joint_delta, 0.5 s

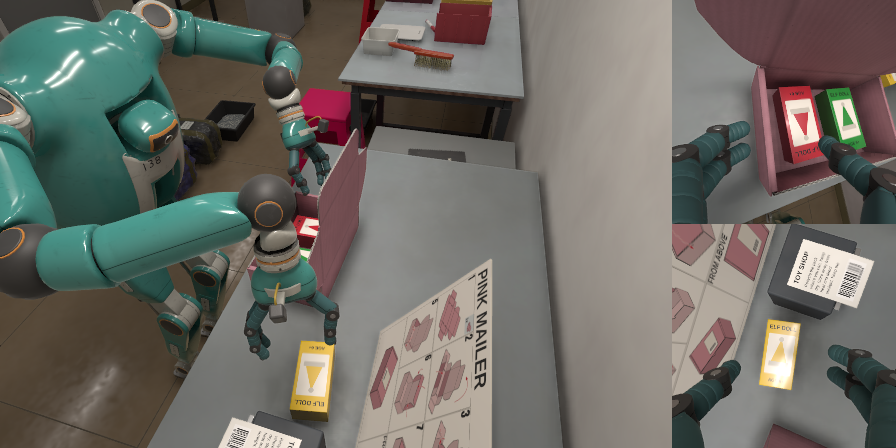R joints 79 58 -51 75 -115 98 8, 600 -360 162, 15 -24 -96, -93 -36 -5, 83, tips 0 -51 146, 12 50 147, -12 50 147. L joints 65 50 -50 118 -124 71 -24, 492 54 121, 42 -40 -82, -23 -92 33, 65, tips 0 42 145, 12 -40 147, -12 -40 146. Torso joints 467. Base. Camera 762 -645 726, -22 68 -70, 96 27 -3

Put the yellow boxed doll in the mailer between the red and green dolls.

R512409467356471494558501t500500500i500500500m500500500 L499500500497502497496501t500499500i500500500m500500500 B500500500
